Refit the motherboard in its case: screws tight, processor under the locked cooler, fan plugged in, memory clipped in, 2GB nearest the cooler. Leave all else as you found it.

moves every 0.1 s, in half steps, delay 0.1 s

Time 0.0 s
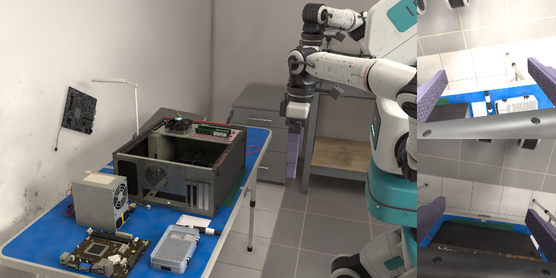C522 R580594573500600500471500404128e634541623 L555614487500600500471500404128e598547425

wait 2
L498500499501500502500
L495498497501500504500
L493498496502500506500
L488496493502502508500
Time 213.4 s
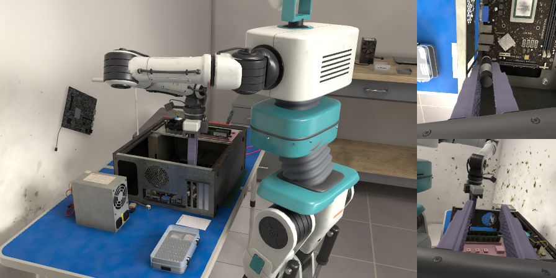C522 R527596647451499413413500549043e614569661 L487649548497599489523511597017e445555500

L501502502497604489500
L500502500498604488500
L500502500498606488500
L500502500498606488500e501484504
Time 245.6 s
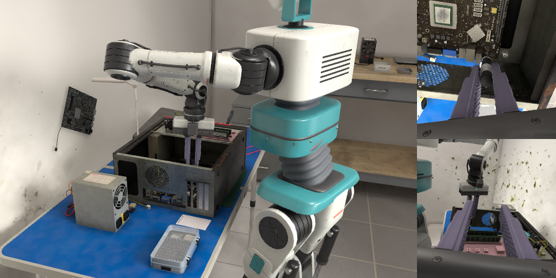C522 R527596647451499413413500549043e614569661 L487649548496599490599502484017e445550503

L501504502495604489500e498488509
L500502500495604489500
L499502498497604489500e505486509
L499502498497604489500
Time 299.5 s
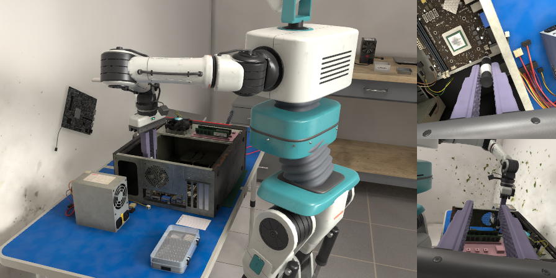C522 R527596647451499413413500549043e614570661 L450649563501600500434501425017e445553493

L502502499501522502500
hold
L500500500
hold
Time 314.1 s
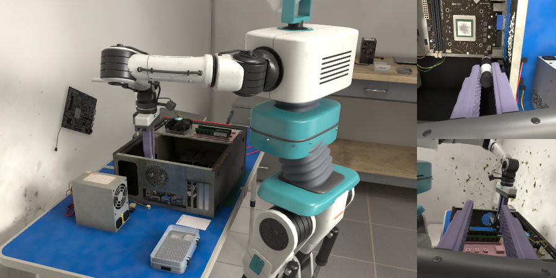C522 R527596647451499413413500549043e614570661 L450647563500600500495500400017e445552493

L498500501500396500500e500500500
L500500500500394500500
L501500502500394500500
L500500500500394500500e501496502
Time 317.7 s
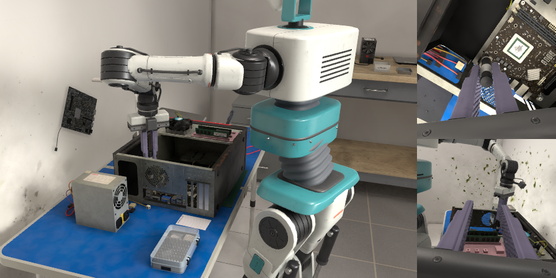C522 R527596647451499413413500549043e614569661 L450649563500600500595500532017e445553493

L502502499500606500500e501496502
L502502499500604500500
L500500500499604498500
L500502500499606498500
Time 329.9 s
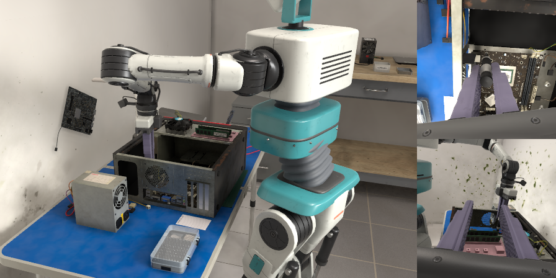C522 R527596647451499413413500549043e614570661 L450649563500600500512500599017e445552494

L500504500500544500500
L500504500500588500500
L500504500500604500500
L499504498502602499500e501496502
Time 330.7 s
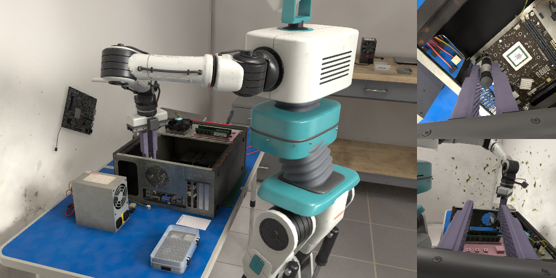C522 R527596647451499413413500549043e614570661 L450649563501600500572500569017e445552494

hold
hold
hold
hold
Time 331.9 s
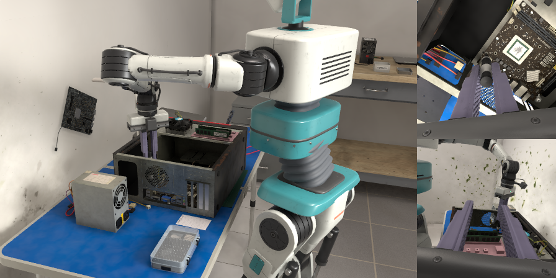C522 R527596647451499413413500549043e614570661 L450649563501600499590500543017e445552495

hold
hold
hold
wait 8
L499498498
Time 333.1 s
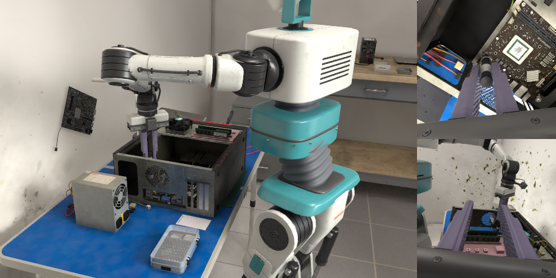C522 R527596647451499413413500549043e614570661 L450649563500600499590500543017e445552495

L500488500
L499462502502498499500
L506438513502496501500
L520446546501494502500
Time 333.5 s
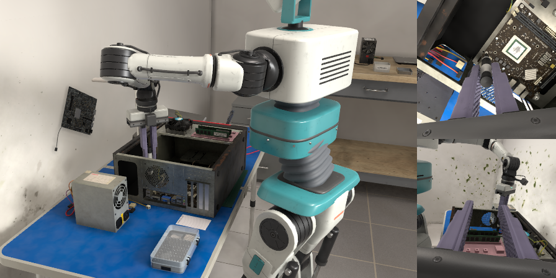C522 R527596647451499413413500549043e614570661 L450644564500600501590499544017e445551493

L529466583498490501500
L533484601499490498500e509492604
L538498604500492500500e516496600
L534510590502492501500e519506590
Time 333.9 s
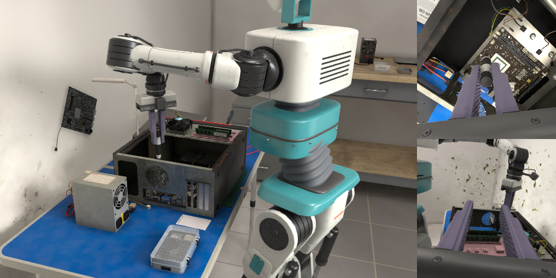C522 R527596647451499413413500549043e614570661 L457637582500600500587500549017e446548508

L525520570502490501500
L514530540
L503536511
L498522501
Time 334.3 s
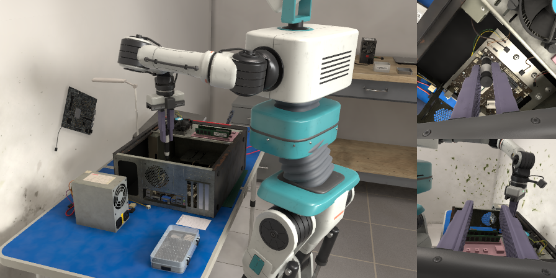C522 R527596647451499413413500549043e614570661 L462642594500600500584500554017e450550524

hold
hold
L499502498
L499506498
L499508498
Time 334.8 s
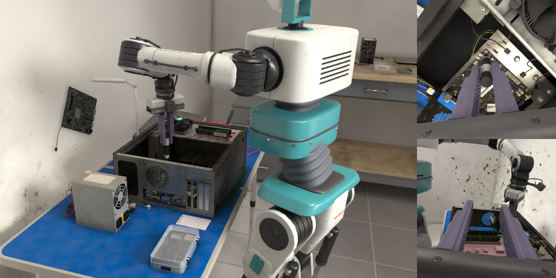C522 R527596647451499413413500549043e614570661 L461644594500600501584500554017e450552524

L500508500
L500506500
L500504500
hold
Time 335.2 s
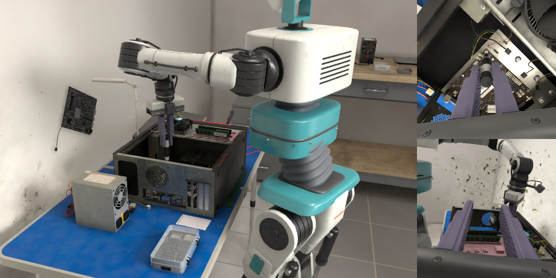C522 R527596647451499413413500549043e614570661 L461646594500600501584500554017e450553524

hold
hold
L500504500
L500508500
L500510500
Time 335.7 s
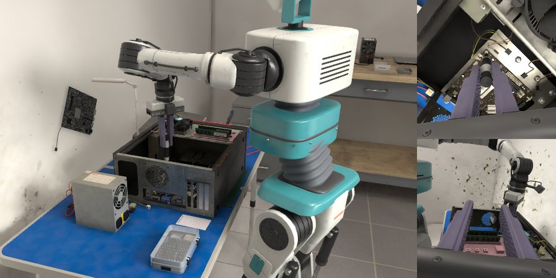C522 R527596647451499413413500549043e614570661 L461647594500600501584500554017e450553524

L500506500
L500502500
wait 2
L500500500
L500502500
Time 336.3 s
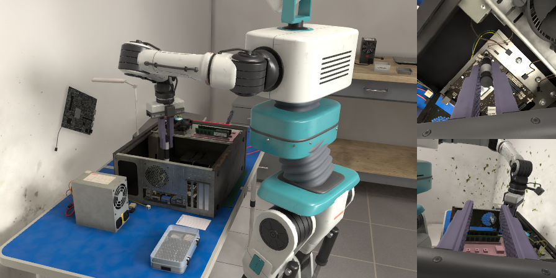C522 R527596647451499413413500549043e614570661 L461648594500600501584500554017e450554524

hold
hold
hold
hold
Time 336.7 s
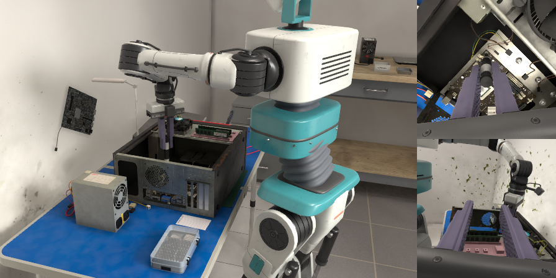C522 R527596647451499413413500549043e614570661 L461648594500600501584500554017e450554524

hold
hold
hold
L500502500
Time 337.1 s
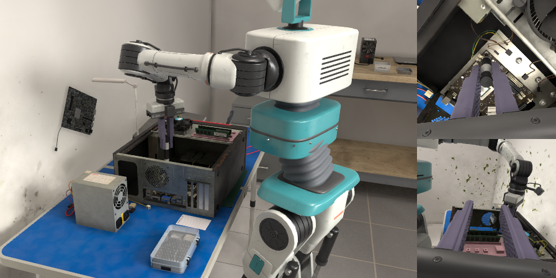C522 R527596647451499413413500549043e614570661 L461648594500600501584500554017e450554524

hold
hold
hold
hold
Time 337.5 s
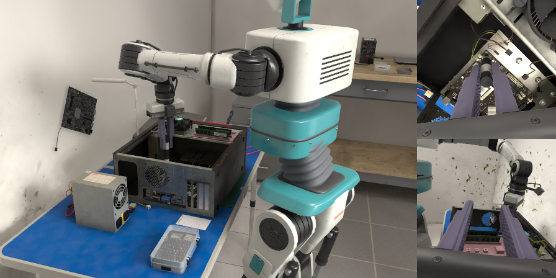C522 R527596647451499413413500549043e614570661 L461648594500600501584500554017e450554524

hold
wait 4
L498500501499506498500
L500500500500544500500
L500500500500584500500
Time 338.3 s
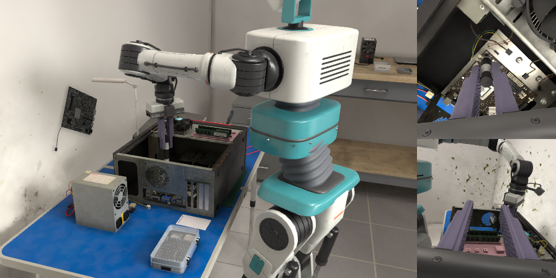C522 R527596647451499413413500549043e614570661 L461648594500600501588499548017e450554524

L500500500500602500500
L500502500500604500500
L500502500500604500500
L502500499500606500500e501500504
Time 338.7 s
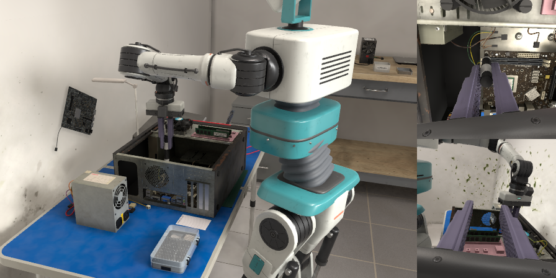C522 R527596647451499413413500549043e614570661 L461648594500600501597500474017e450555524

L502500499500606500500
L500502500500606500500
L500502500500606500500
L500500500500604500500
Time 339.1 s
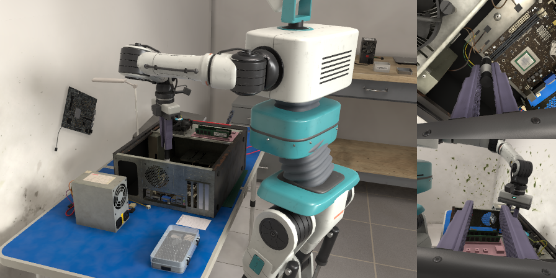C522 R527596647451499413413500549043e614570661 L462648594500600500548500412017e450556524

L502500499501604502500e498498499
L502502499501606502500
L499500498500606500500
L496500499499604498500
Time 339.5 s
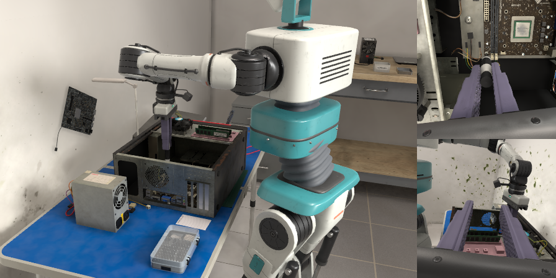C522 R527596647451499413413500549043e614570661 L462648594499600500471500404017e450556524

L499502498500604500500e498498499
L502502499501598502500
L498500501500562500500
hold
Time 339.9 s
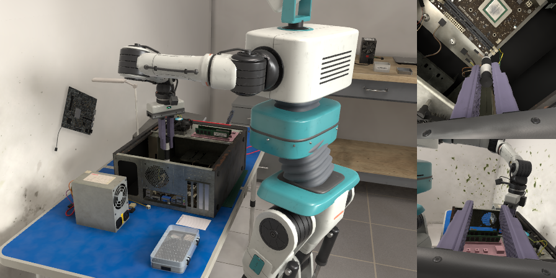C522 R527596647451499413413500549043e614570661 L462648593500600501414500449017e450556523

L500502500500502500500
hold
hold
hold
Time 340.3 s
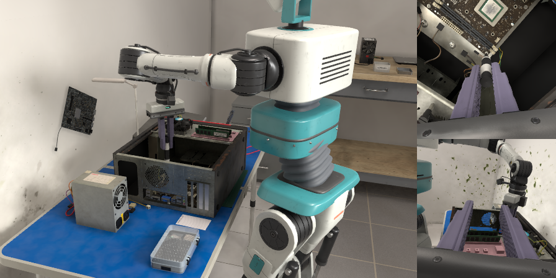C522 R527596647451499413413500549043e614570661 L461648594500600501412500452017e450556523

hold
hold
L500496500
L500490500500494500500
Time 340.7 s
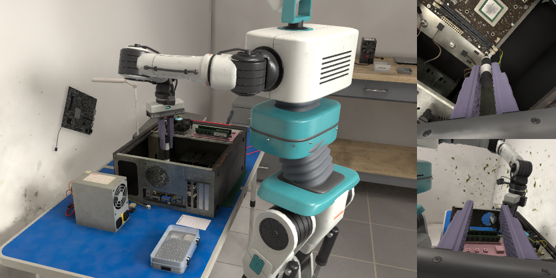C522 R527596647451499413413500549043e614570661 L461648594500600501412500452017e450556523

L500492500500456500500
L500496500500416500500
L501498502500398500500
L499500502499396498500e501496504
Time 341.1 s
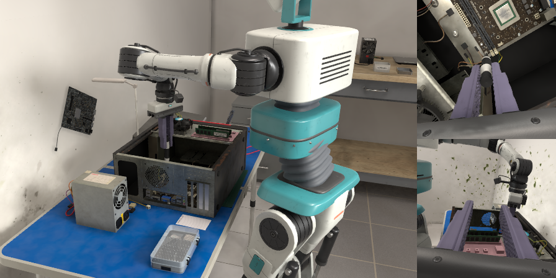C522 R527596647451499413413500549043e614570661 L461647593500600500440500420017e450556523

L499500502499396498500
L501500502500394500500
L502500499500394500500
Re501500502 L500498500500396500500e500492500
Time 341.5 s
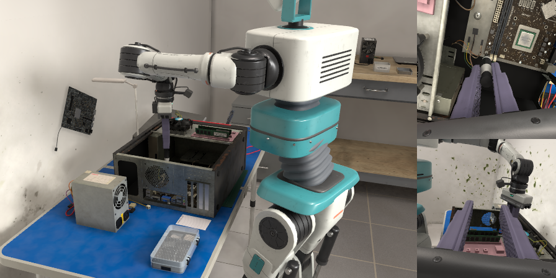C522 R527596647451499413413500549043e614569661 L461647594500600500517500401017e450555524

L500500500500396500500
L501500502500394500500
L500498500500394500500
L500498500500394500500
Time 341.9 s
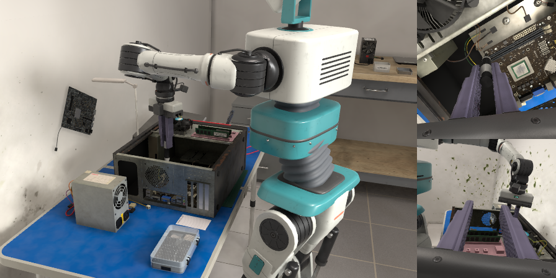C522 R527596647451499413413500549043e614569661 L461647594500600500582500443017e450554524

L500500500500394500500
L500500500500396500500e501494502
L500500500500396500500
L498500501500402500500
